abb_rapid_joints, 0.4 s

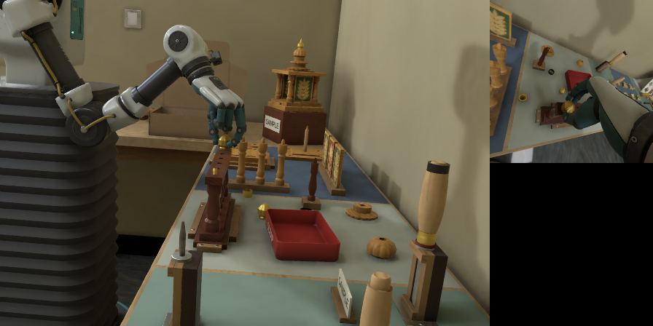R joints 24 -6 112 -21 -98 18, 498 -252 932, 1 1 -100, 89 -46 0, 24, tips 15 27 125, 24 66 125, 6 66 126, -10 40 65, -22 39 59. Torso joints 336. Base. Camera 568 -1233 1117, -2 97 -23, 100 4 7
MoveAbsJ [23.8,-5.5,112.3,-21.4,-98.4,18.4], vmax, fine, tool0;
g_MoveTo 24.1;
Set_thumb [14.7,26.9,124.9];
Set_index [23.8,66.2,125.3];
Set_middle [6.1,65.8,125.6];
Set_ring [-9.9,40.1,65.4];
Set_little [-21.6,38.5,58.9];
Set_torso [335.9];
Set_base [0.0,0.0,0.0];

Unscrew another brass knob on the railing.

MoveAbsJ [25.3,-9.4,107.9,-32.3,-98.4,26.7], vmax, fine, tool0;
g_MoveTo 6.1;
Set_thumb [16.2,42.6,120.0];
Set_index [22.7,59.5,123.5];
Set_middle [6.3,59.4,122.6];
Set_ring [-9.9,40.1,62.8];
Set_little [-20.7,39.6,56.2];
